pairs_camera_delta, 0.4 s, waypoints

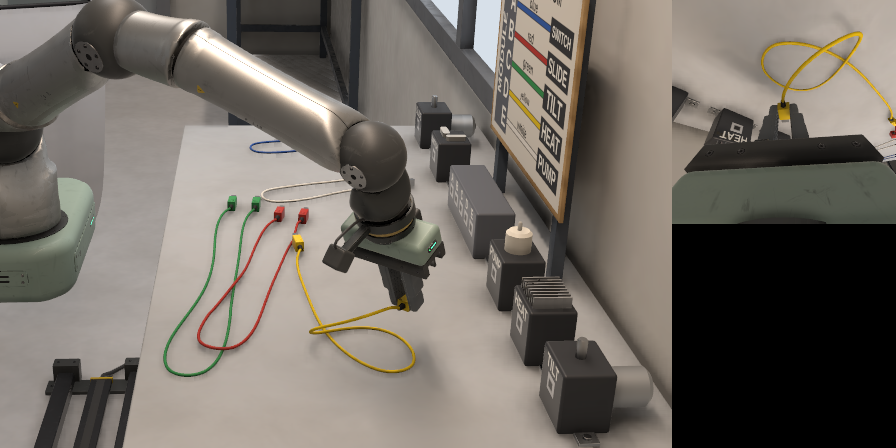R 86 89 1260, 21 72 65, -81 -24 54, 16. Base. Camera 643, 3 -92 -39

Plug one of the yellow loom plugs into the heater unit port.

position x=+30 y=+1 z=+1 rotation rx=-1.0 ry=+22.7 rz=+9.6 grip=-16 | base forward=+0 left=+0 turn_left=+0.0
